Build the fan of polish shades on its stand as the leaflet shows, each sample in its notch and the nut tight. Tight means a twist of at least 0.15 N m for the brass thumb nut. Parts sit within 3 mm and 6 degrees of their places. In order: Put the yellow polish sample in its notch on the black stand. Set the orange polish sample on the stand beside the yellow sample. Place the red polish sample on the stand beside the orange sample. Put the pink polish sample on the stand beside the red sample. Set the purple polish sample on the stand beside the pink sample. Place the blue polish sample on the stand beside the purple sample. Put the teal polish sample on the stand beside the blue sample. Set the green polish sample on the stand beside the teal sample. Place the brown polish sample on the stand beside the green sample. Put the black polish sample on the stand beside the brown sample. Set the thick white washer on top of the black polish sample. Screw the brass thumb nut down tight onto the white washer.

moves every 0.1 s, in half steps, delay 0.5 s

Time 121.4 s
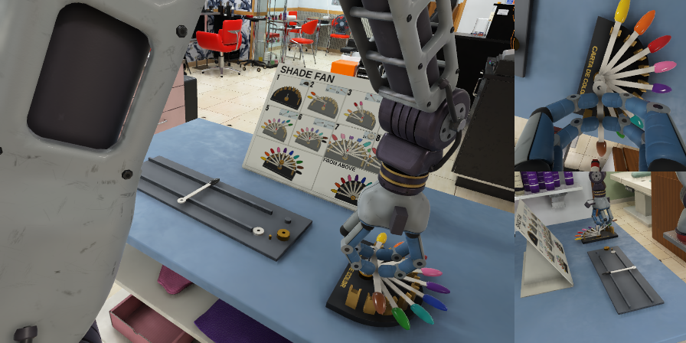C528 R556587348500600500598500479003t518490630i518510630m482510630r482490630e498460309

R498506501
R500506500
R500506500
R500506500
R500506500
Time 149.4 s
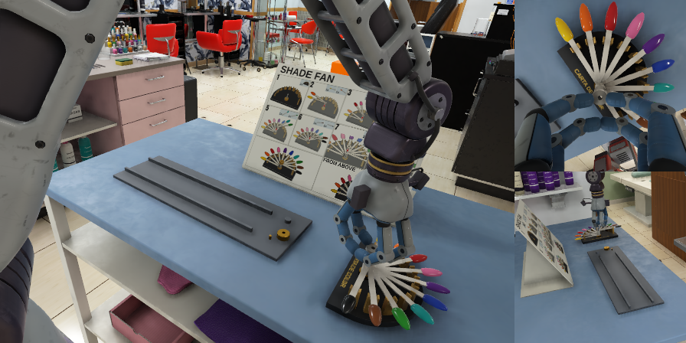C528 R554586354500600499548499412014t518485631i518515631m482506629r482494629e487465322

R500506500
R500504500
R500506500
R500506500
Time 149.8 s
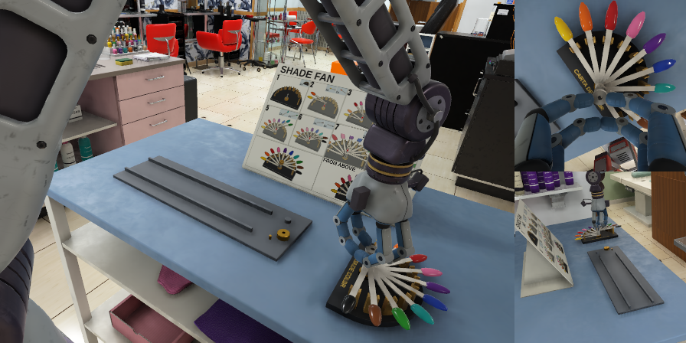C528 R554587354500600499548499412014t518485631i518515631m482506629r482494629e487465322

R500508500
R500510500
R500512500
R500510500
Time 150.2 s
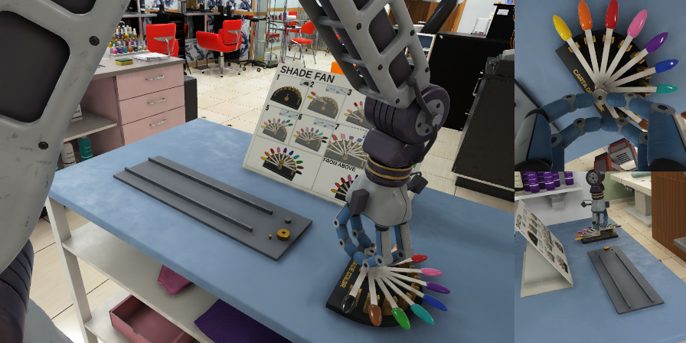C528 R554589354500600499548499412014t518485631i518515631m482506629r482494629e488466323

R500500500
hold
hold
hold
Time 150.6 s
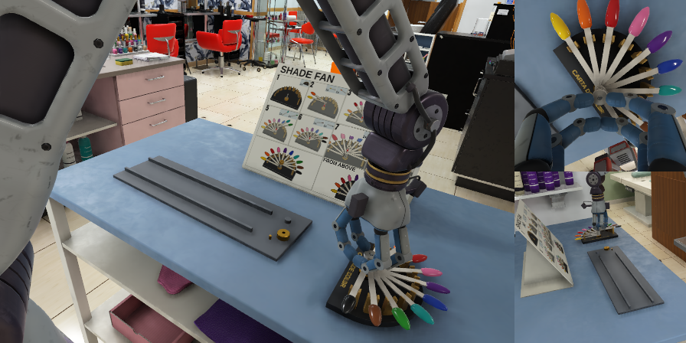C528 R554591354500600499548499412014t518485631i518515631m482506629r482494629e489466323

hold
hold
hold
hold
